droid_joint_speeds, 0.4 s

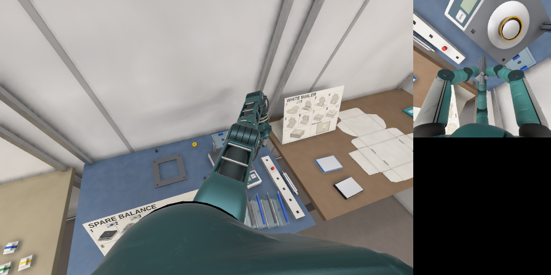R joints 39 61 25 -33 -105 -58, 468 -394 204, 5 -4 -100, 96 28 4, 16, tips 0 -17 151, 14 8 150, -14 8 151. Torso joints 839. Base. Camera 100 -23 875, 56 -18 -81, -30 -95 0

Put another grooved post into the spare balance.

[-0.19, -0.01, 0.03, -0.25, 0.51, -0.86, 0.99, 0.000, 0.000, 0.000, 0.000, 0.000, 0.000, 0.000, 0.000, 0.000, 0.000, 0.000, 0.000, 0.000]
